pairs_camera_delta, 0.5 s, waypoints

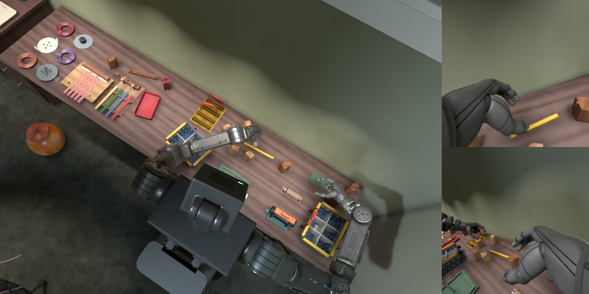R 418 170 1171, -84 -5 55, 29 -88 36, 46, tips 13 10 105, 20 69 106, 5 69 106, -8 34 55, -18 33 50. L 174 -37 1315, 33 50 80, -43 83 -35, 38, tips 13 -14 105, 20 -65 105, 5 -65 105, -8 -34 55, -18 -33 50. Base. Camera 1370, 10 -36 -93

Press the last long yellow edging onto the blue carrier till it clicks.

R: position x=-3 y=-3 z=+0 rotation rx=-0.1 ry=+0.1 rz=+0.0 grip=+1 thumb thumb_x=+0 thumb_y=-1 thumb_z=+0 index index_x=+0 index_y=+0 index_z=+0 middle middle_x=+0 middle_y=+0 middle_z=+0 ring ring_x=+0 ring_y=+0 ring_z=-1 little little_x=+0 little_y=+0 little_z=-1 | L: position x=+6 y=-1 z=+5 rotation rx=+0.4 ry=-1.1 rz=+1.0 thumb thumb_x=+0 thumb_y=+0 thumb_z=+0 index index_x=+0 index_y=+0 index_z=+0 middle middle_x=+0 middle_y=+0 middle_z=+0 ring ring_x=+0 ring_y=+0 ring_z=+1 little little_x=+0 little_y=+0 little_z=+0 | base forward=-2 left=-6 turn_left=-0.5
